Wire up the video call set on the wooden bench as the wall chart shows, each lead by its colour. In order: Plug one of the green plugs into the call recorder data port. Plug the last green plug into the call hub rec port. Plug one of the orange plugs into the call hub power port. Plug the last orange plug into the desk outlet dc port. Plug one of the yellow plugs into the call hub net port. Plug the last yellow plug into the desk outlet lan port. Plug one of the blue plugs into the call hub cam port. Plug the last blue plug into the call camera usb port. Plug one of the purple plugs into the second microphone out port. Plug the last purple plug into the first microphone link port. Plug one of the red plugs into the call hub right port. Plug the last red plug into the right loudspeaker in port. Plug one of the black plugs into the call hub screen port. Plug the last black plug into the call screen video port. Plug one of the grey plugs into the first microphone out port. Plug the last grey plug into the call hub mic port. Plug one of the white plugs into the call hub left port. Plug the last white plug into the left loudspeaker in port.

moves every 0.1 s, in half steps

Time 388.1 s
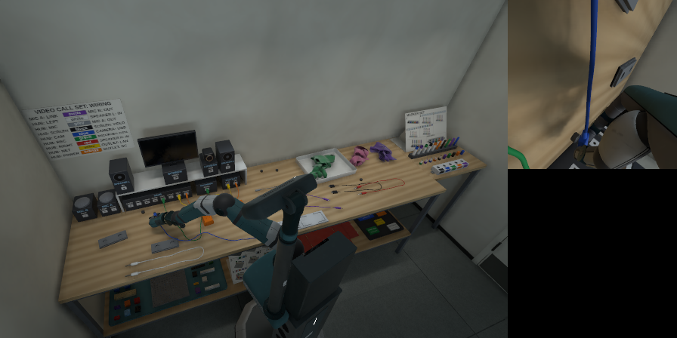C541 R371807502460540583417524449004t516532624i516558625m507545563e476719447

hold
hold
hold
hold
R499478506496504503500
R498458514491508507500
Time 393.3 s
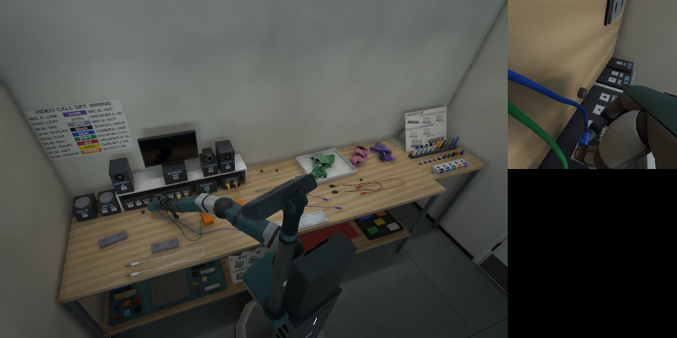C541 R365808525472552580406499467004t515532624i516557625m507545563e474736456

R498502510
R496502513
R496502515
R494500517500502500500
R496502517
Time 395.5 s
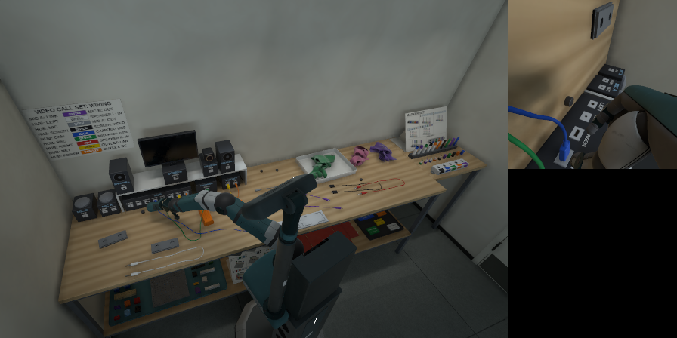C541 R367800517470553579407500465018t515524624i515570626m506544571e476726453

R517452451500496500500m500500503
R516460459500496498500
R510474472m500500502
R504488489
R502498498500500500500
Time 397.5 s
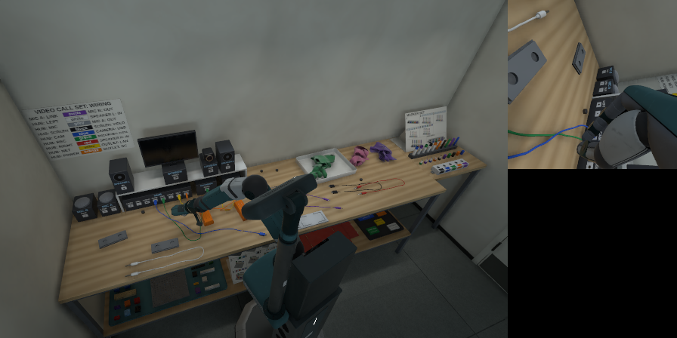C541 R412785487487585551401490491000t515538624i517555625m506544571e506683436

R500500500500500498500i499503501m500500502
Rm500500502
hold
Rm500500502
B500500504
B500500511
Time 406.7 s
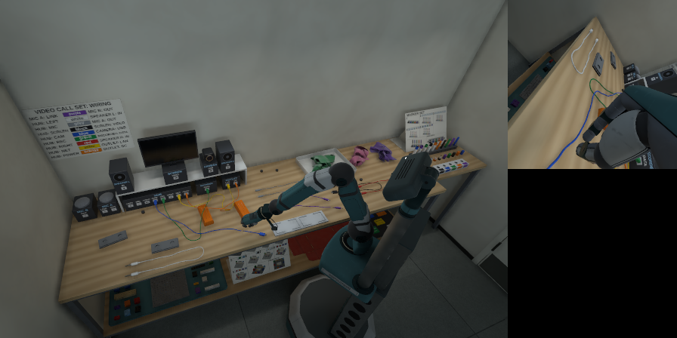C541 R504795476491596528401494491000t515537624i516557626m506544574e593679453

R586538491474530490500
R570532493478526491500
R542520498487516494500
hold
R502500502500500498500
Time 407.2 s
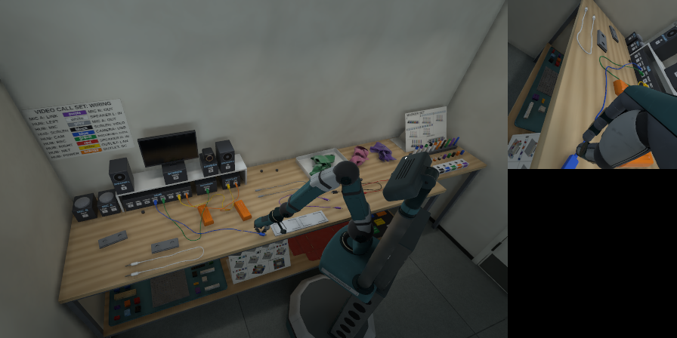C541 R519802474501599514400499510000t515537624i516557626m506544574e597678454

hold
R500502502
R501524504496506501500
R503546506492514501500
R503554508490514500500
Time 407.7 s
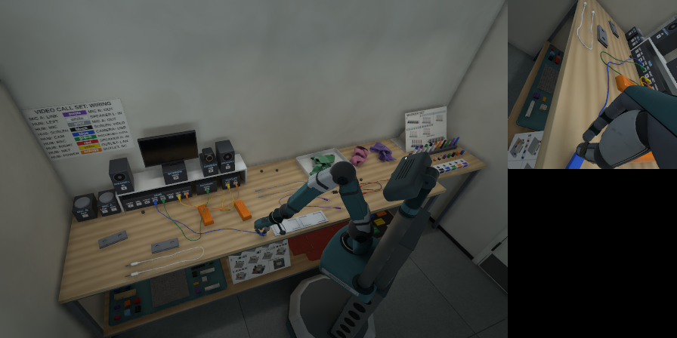C541 R520807474502599511401500514000t515537624i516557626m506544574e593680455

R503548508492512501500
R503536508498504500500
R504526512504496499500
R505514521514488500500
R506504529522480499500
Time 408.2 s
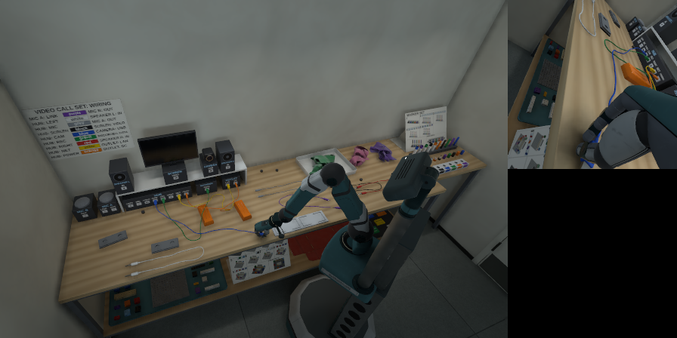C541 R520816476502599510401500517000t515537624i516557626m506544574e586684458

R507500533524476498500
R506502538526476498500
R504502538526478500500
R504502538524480500500
R502502538524482500500
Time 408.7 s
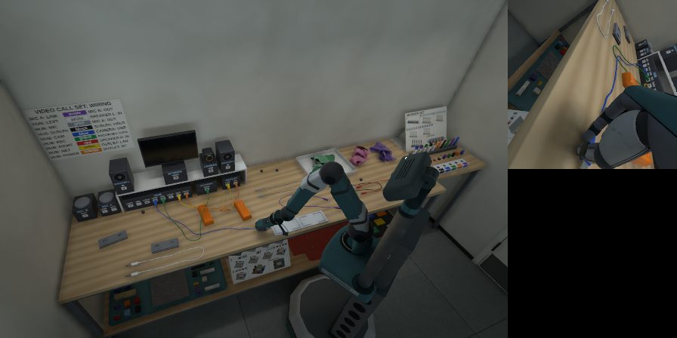C541 R522816487498594534400499494000t515537624i516557626m506544574e585685461

R498502539524484500500
R496502539523486503500
R495500535521488503500
R497484521506498501500
R499466508490510498500
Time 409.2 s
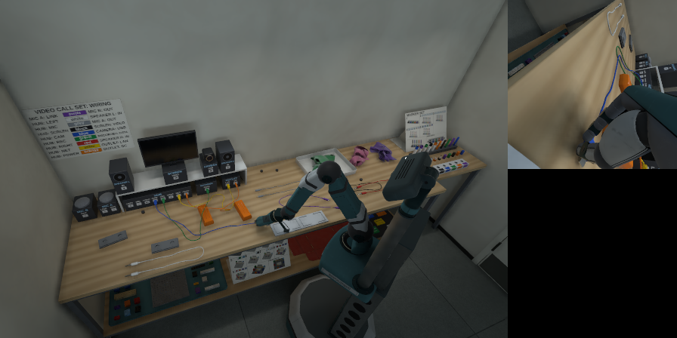C541 R520815496492587549401500484000t515537624i516557626m506544574e585686464

R502454500476524500500
R504456499470534503500
R507470509467540509500
R509484519468546513500
R510492523466550515500
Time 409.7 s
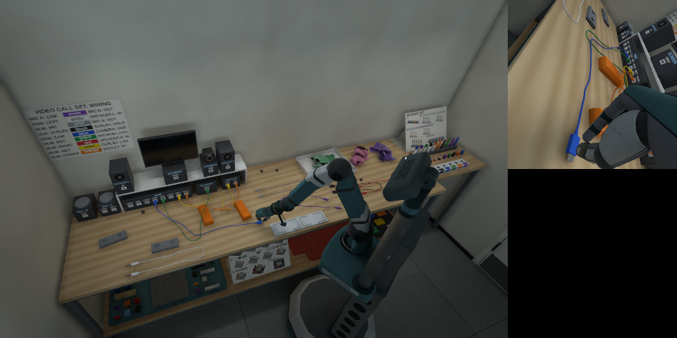C541 R522806497499597525401495516000t515537624i516557626m506544574e593681462

R512494525468550517500
R514494524470548519500
R516496524470548519500
R516496524468548519500
R516496524468548519500
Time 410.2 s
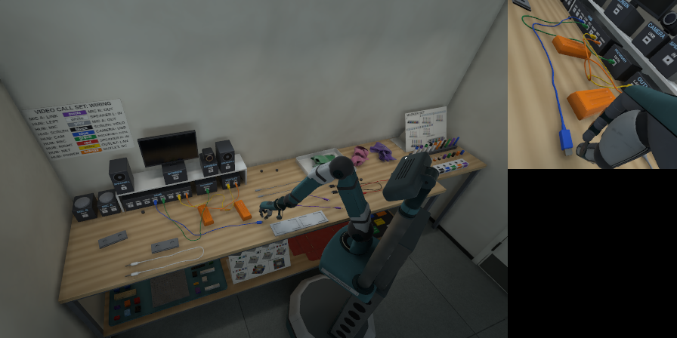C541 R525805502487599498420491560000t515537624i516557626m506544574e596680465

R516496524469548521500
R516498524471548521500
R515498522472544518500
R515498520476538516500
R510498513487522510500
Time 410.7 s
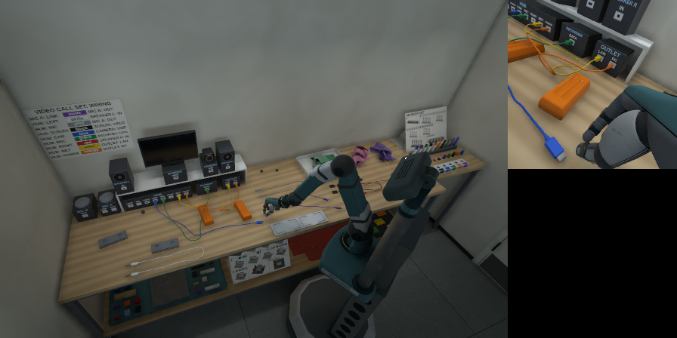C541 R527804506468593483450498586000t515537624i516557626m506544574e598680467

R505500505497508505500
hold
hold
hold
hold
Rt500487501i499512500
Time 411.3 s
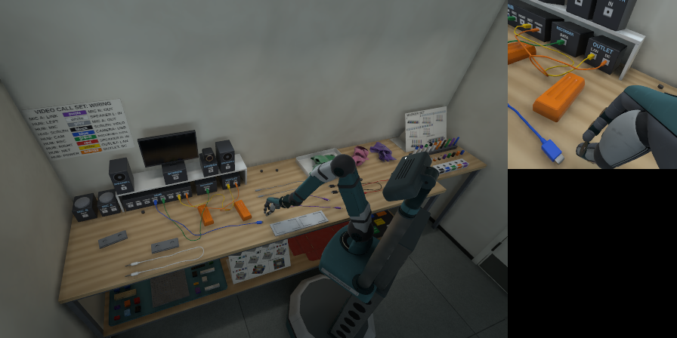C541 R528804507464592482455500589000t515537624i516557626m506544574e598680467

Ri499513500
Rt500489500
hold
hold
hold
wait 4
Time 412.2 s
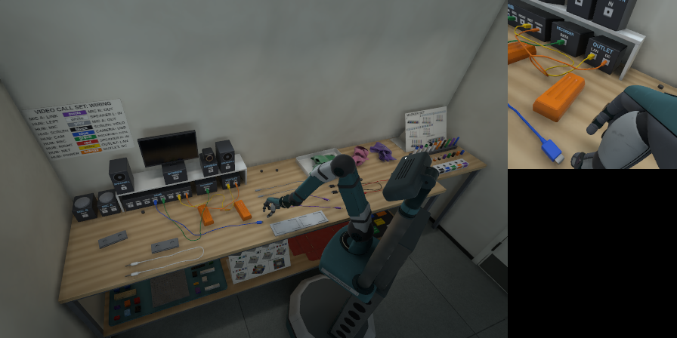C541 R528804507464592482455500589018t515524624i515570626m506544574e598680467

R491506495497502505500
R478518485494508513500
R466530479491510522500
R462536475490512526500
R468534479491510522500
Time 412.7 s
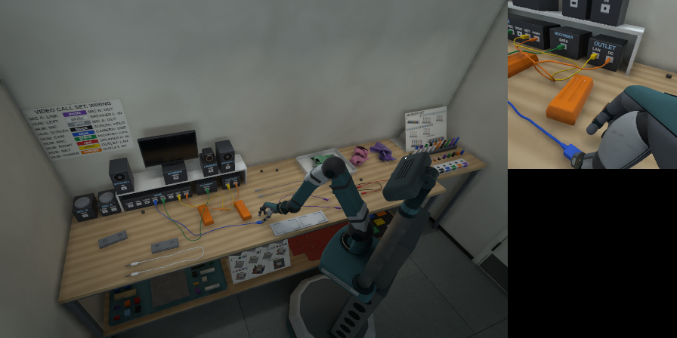C541 R521809503451585480462500592018t515524624i515570626m506544574e590685470

R480530487494506513500
R491528493497502507500
R497528496
R500520498
R500510500
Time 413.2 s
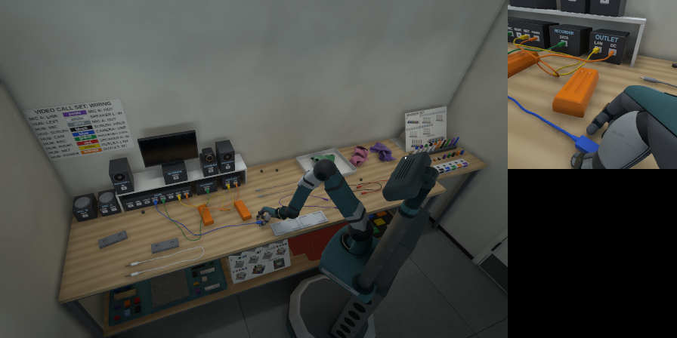C541 R518816501445581479464500593018t516524624i515570626m506544574e582691473

hold
hold
Rt499505500i500494500
hold
Ri500493500
Rt499504500i500493500
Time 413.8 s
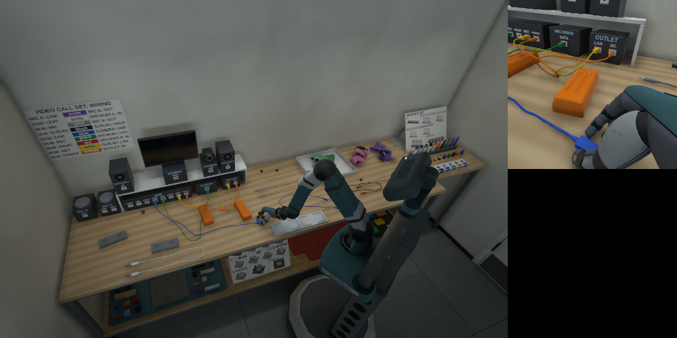C541 R518816501445581479464500593012t516528624i515565626m506544574e582691473

Rt499504500i500493500
Rt500504500i501492499
Rt500504500i501491499
Rt500503499i501494498
Rt500509497i502489496m500500498
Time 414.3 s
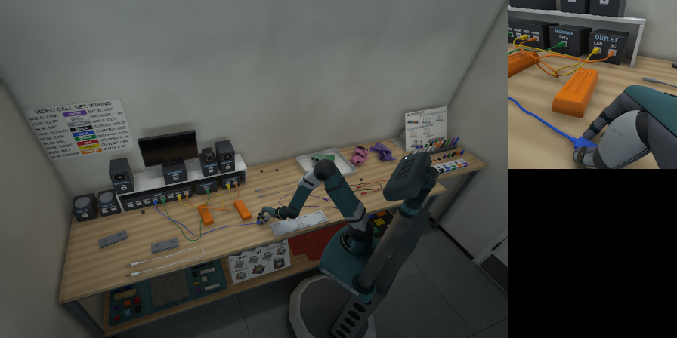C541 R518816501445581479464500593006t516530625i516559626m506544574e582691473

Rt500515495i502484494m500500497
Rt501516495i503484494m500500497
Rm500500497
Rm500500497
R500502502i501484494m500500497
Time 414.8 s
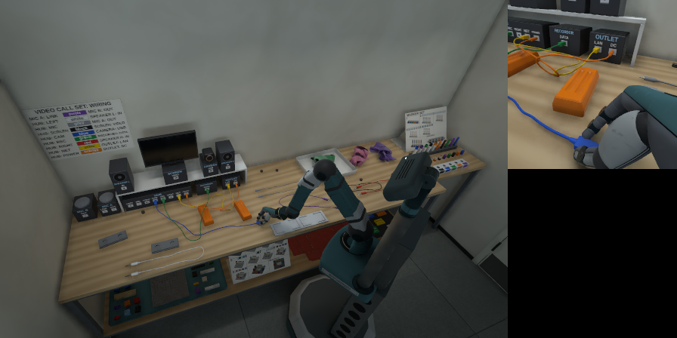C541 R518816501445581479464500593005t516531624i518558626m506544569e582691473

hold
Rm500500497
hold
hold
R502482500m500500497
R502460500
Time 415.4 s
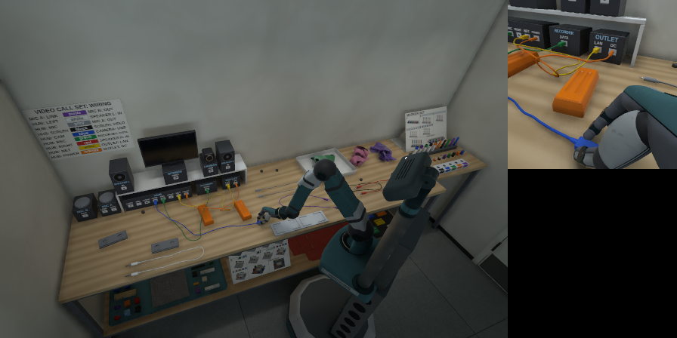C541 R518816501445581479464500593005t516531624i516558626m506544566e583690472

R502452500t501513496i502487495
R500458502t501509498i502491497m500501498
R498474502t501507499i501493498m500501499
R500490500
Rt501508498
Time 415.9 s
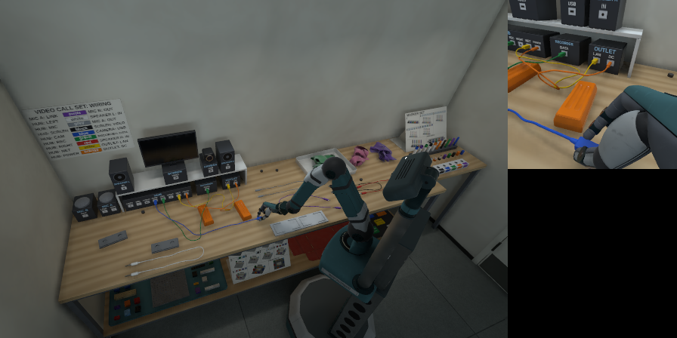C541 R518806501445581479464500593006t515531625i516559626m507545563e590685469

hold
R498496500
R491472497501496496500
R479444495505490493500
R458424490510480488500
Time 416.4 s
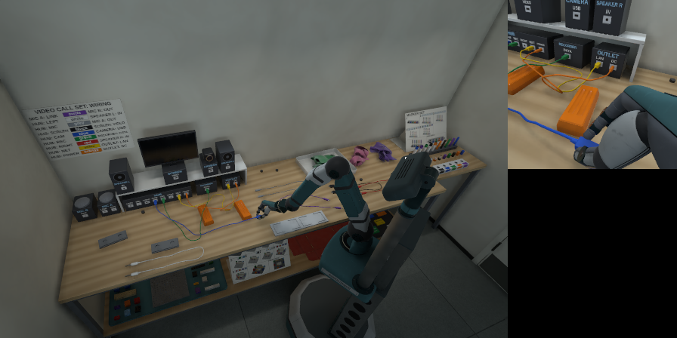C541 R516801501448583478461500592006t515531624i516559626m507545563e593682466

R439422485512472484500
R418442480513468480500t501508498i501490497
R405464476515464479500t502510497i502488496
R405484476515464481500t501512496i502487495
R413496475514468484500t502514496i503486495
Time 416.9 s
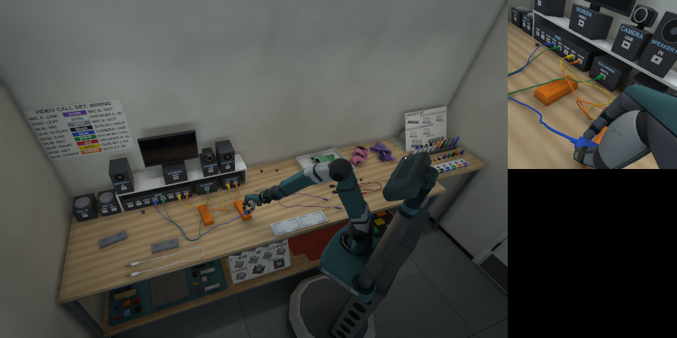C541 R496788496470593478436497576005t516531624i516558626m507545563e592681461

R409506473514468484500t502516495i503484494
R403516472514466484500t502517495i503483494
R413528475512470488500
R432540480509478493500
R456562489505486495500i502483493
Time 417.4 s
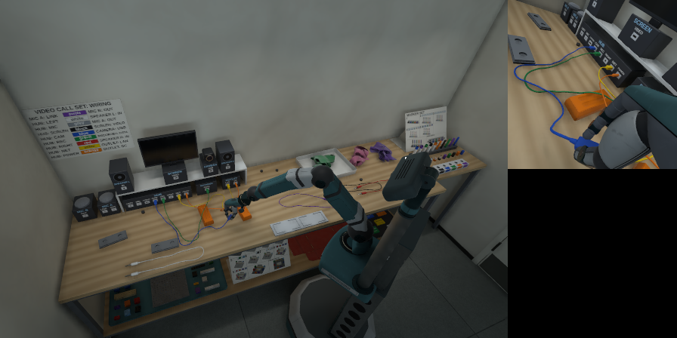C541 R477793490487598482418500558005t516532624i517558626m507545563e576693463

R471582496504492497500
R488578502502496500500
R501560506t502515495i502485494
R508538511500502502500t502514496i502487496
R508528513t501508498i501492498m500500499
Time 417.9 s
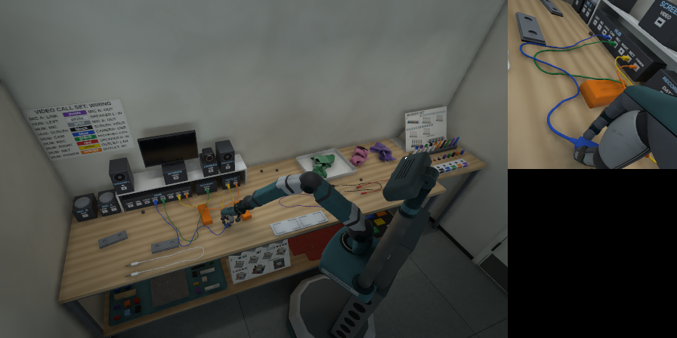C541 R472811491490598484415500553005t516532624i516558626m507545563e567703465

R508524515500504500500i501492498
R510522515500502500500t501507498
R508516511506494497500
R503510508511484494500
R499506504517474491500
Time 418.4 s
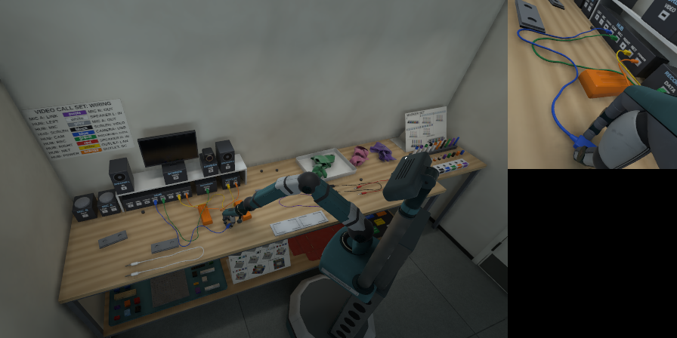C541 R474815493492599487414500552006t516531624i516559626m507545562e566705467

R498504500523468488500
R498502498525462490500t501509497m500500501
R497502496527462492500t501511497i502490496
R497504496527462492500t501513497i502488496
R497504496527462494500t501514496i502487495
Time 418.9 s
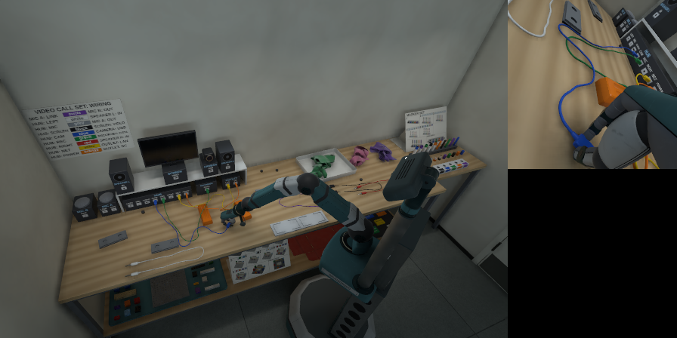C541 R473816494501599510402499519005t516531624i516558626m507545563e565706466

R500504498528462496500t501516495i502485495
R500504498530462497500t501518494i503484494
R500504498531464501500
R502506498531464503500t501517494
R502506498533466503500i503483493
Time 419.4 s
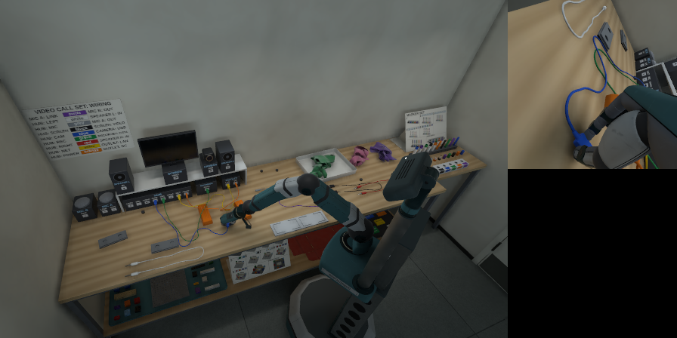C541 R473816495494593536401499485005t517532624i516558626m507545563e565705464

R502508498533468507500
R502508500534470509500
R504508499536472511500
R504508499538472510500
R504508499538472510500
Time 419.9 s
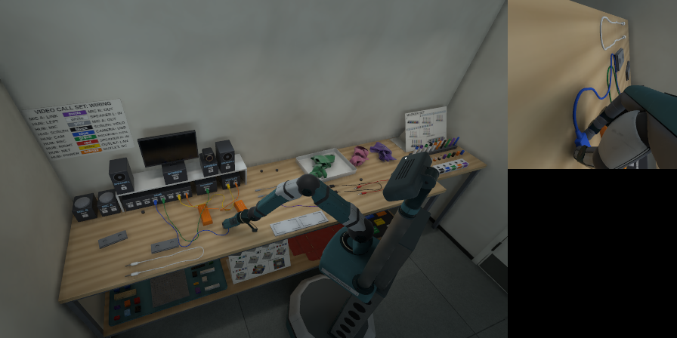C541 R473816495476578557408500461005t516532624i517558626m507545563e565705463

R502508502539474506500
R502508502539474502500
R502508502540474500500
R502506502540476500500
R502506502536480501500
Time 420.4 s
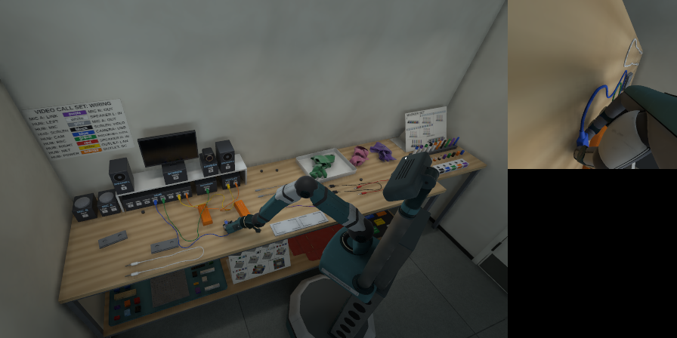C541 R472816495457554572420514442005t516532624i517558626m507545563e563707463

R503506504531484501500
R501504504518490501500
R500504502508496501500
hold
R502502502
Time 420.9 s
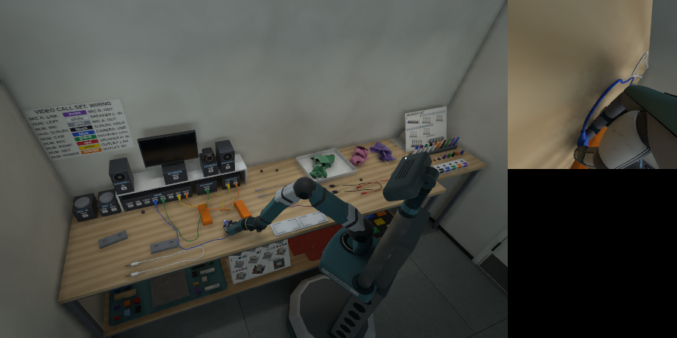C541 R472816496449539576426524438005t516532624i517558626m507545563e562709463

hold
hold
Rt502514496i501486495
Rt502510497i501489496
Rt501508498i500492498
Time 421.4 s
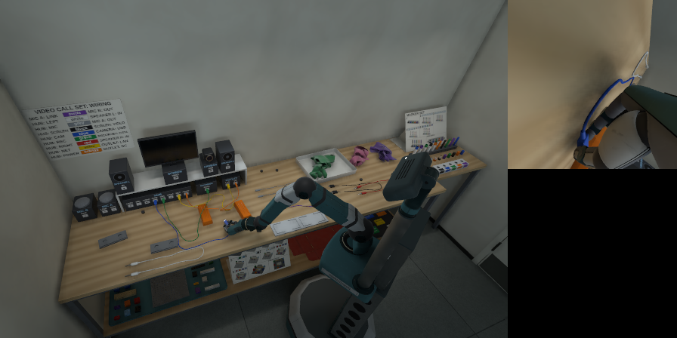C541 R472816496449539576426524438005t516531624i516558626m507545563e562709463

Rt501506499i501494499
Rt500505499i500495499m500500501
Rt500504499i501496498m500499503
Rt500503499m500499504
Ri501497499m500499504
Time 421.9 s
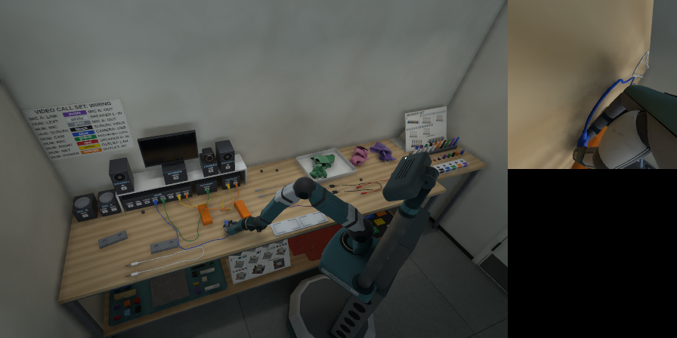C541 R472816496449539576426524438006t516531624i516559626m507544566e562709463

Rt499502500m500500503
Rm500500503
Rt499504499i500496499
Rt500508498i500493498m499500500
Rm500500497
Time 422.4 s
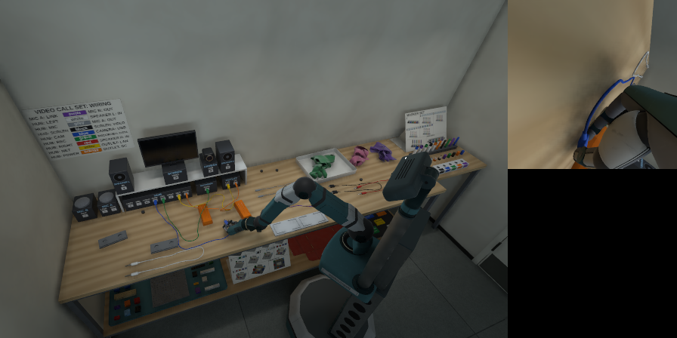C541 R472816496449539576426524438005t516531624i516559626m506544569e562709463

Rt501508498i501492498
R500496500m500500497
R500480500m500500497
R500460500
R500452500
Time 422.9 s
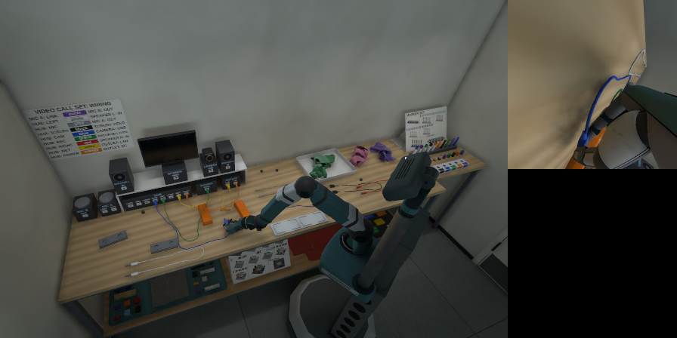C541 R472813496449539576426524438005t516531624i516558626m506544565e564706462

R500458500
R500474500
hold
hold
hold
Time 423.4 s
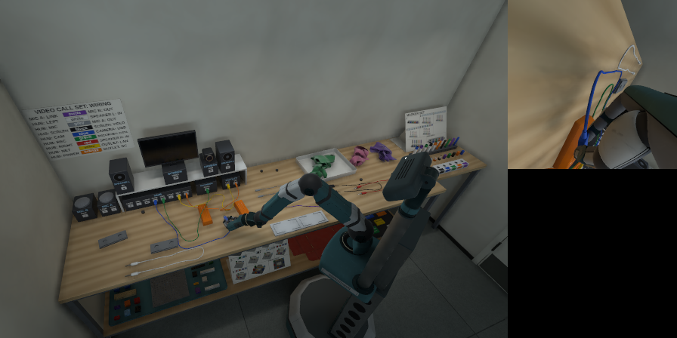C541 R472806496449539576426524438003t516533624i516557626m507544564e566702461

hold
hold
hold
hold
hold
hold
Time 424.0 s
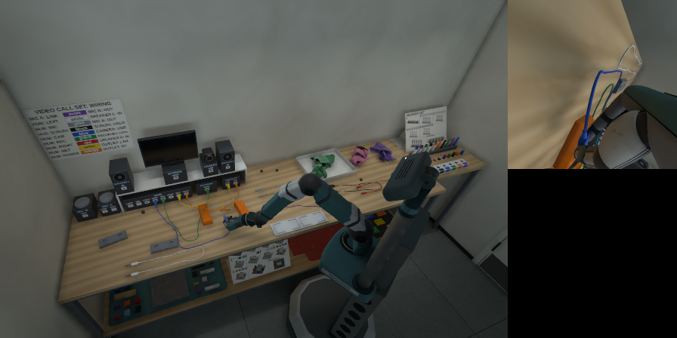C541 R472806496449539576426524438003t516533624i516557626m507544564e566702461

hold
hold
hold
hold
hold
hold
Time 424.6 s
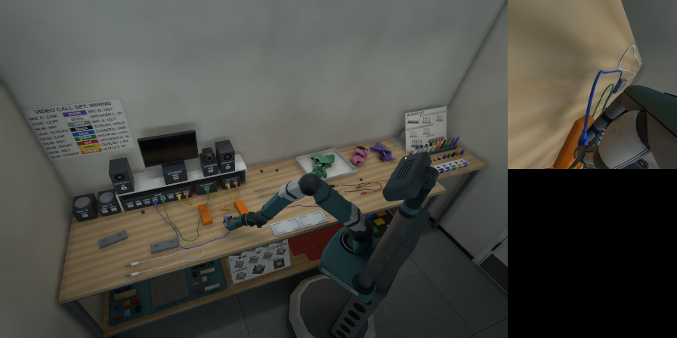C541 R472806496449539576426524438003t516533624i516557626m507544564e566702461

hold
hold
hold
hold
hold
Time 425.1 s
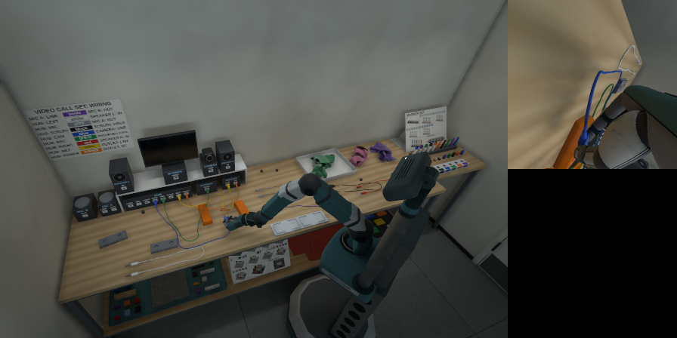C541 R472806496449539576426524438003t516533624i516557626m507544564e566702461

hold
hold
hold
hold
hold
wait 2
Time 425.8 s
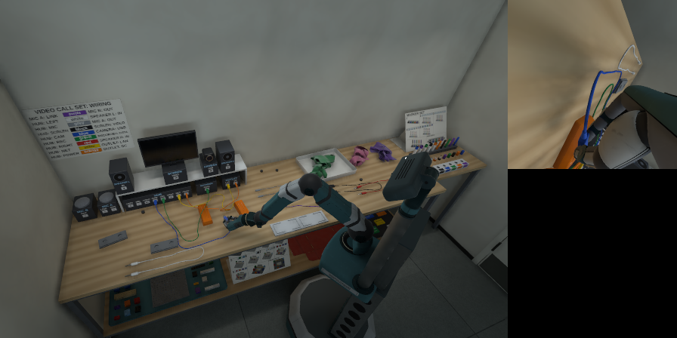C541 R472806496449539576426524438003t516533624i516557626m507544564e566702461

hold
hold
hold
hold
hold
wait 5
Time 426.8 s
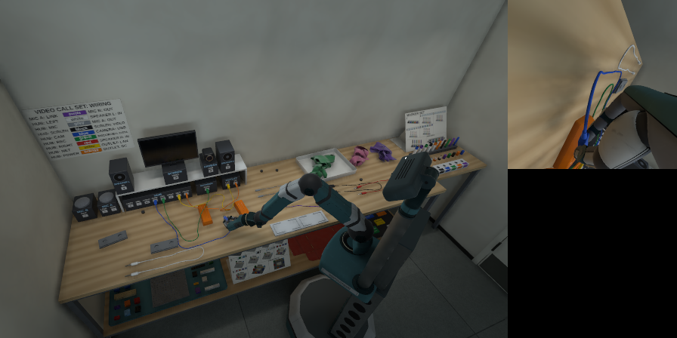C541 R472806496449539576426524438003t516533624i516557626m507544564e566702461

hold
hold
hold
hold
hold
hold
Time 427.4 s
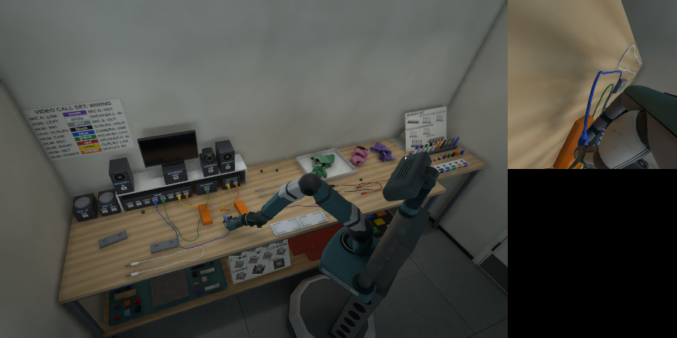C541 R472806496449539576426524438003t516533624i516557626m507544564e566702461

hold
hold
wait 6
Rt499507498i501493498m500501499
hold
hold
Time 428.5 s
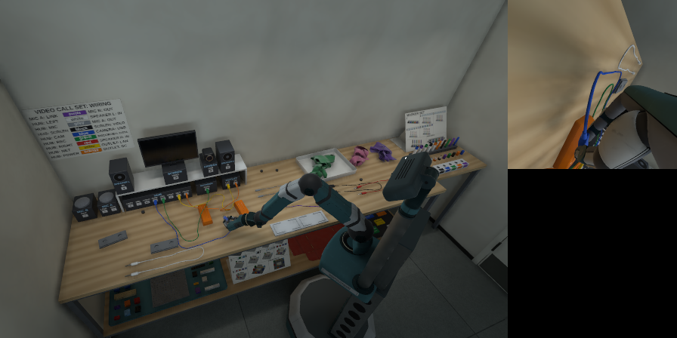C541 R472806496449539576426524438003t515533624i516557626m507545564e566702461

hold
hold
hold
hold
hold
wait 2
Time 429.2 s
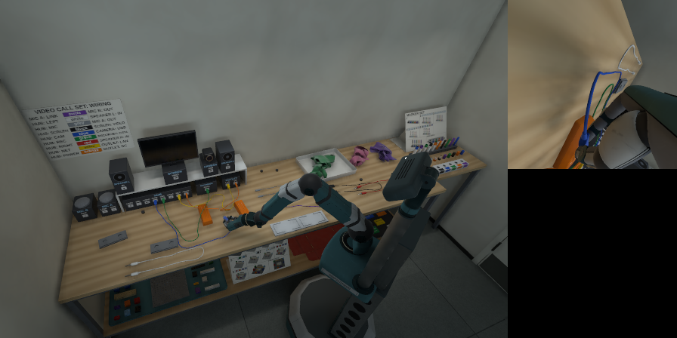C541 R472806496449539576426524438003t515533624i516557626m507545564e566702461

Rt501506499
hold
hold
hold
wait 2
Rt501507498
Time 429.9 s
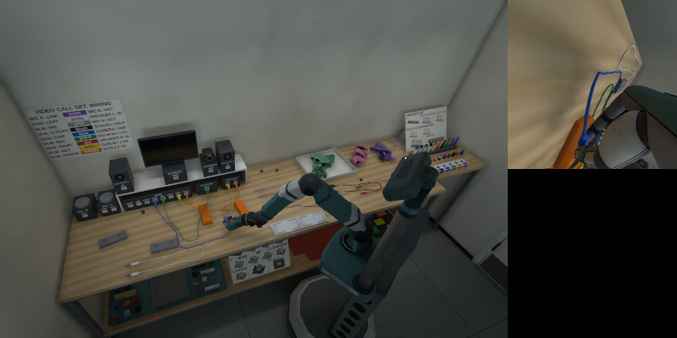C541 R472806496449539576426524438003t515533624i516557626m507545564e566702461

hold
hold
hold
hold
hold
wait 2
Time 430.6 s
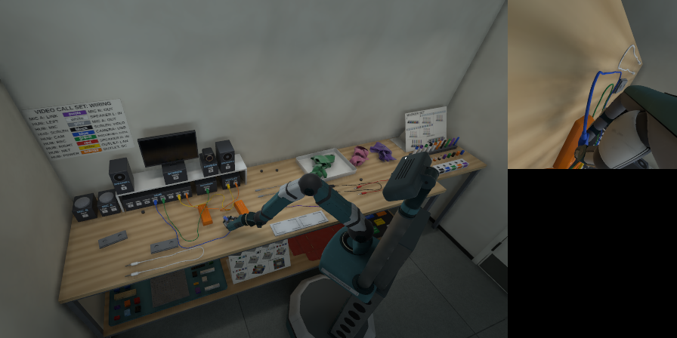C541 R472806496449539576426524438003t516533624i516557626m507545564e566702461

hold
hold
hold
hold
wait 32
R499472504498502500500t502507498
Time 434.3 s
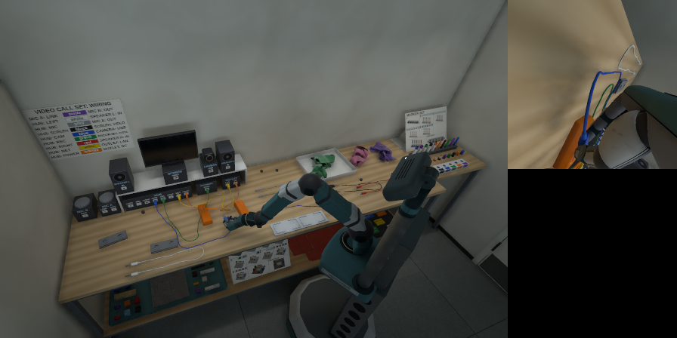C541 R472806496449539576426524438003t516533624i516557626m507545564e566702461

R495440509496504501500
R494414513496504501500t501508497i501492497
R492404515496504501500t500507498
R489400522494506503500
R486402530492508503500
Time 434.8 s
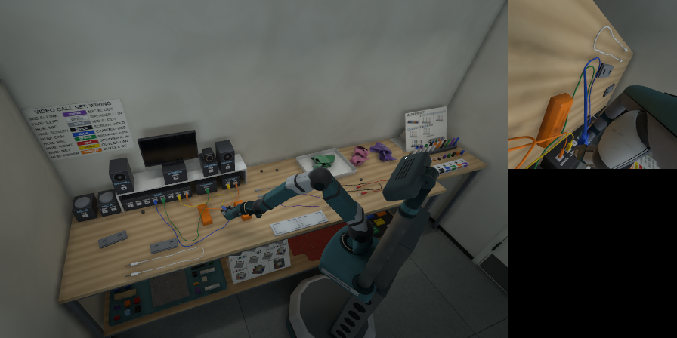C541 R471788499451541577424522439003t517533624i516557626m507545564e576691460

R479412546490512503500t500508498m500500499
R471428563489516506500
R466454572487518506500
R465476576487518506500
R463490576487516506500t500510497i502490497
